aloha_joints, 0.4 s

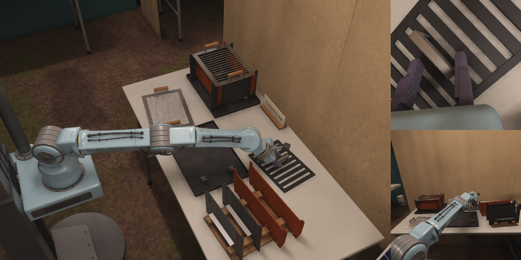R joints 27 81 31 28 -58 40 -168, 855 -313 38, 60 -29 -75, -43 -90 0, 43. Torso joints 474. Base. Camera 161 -1140 1300, 27 65 -72, 91 -40 -2
[0.473, 1.417, 0.540, 0.489, -1.004, 0.701, -2.928, 0.60, 0.474, 0.000, 0.000, 0.000]

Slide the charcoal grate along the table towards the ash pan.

[0.473, 1.417, 0.540, 0.490, -1.004, 0.701, -2.927, 0.06, 0.474, 0.000, 0.000, 0.000]
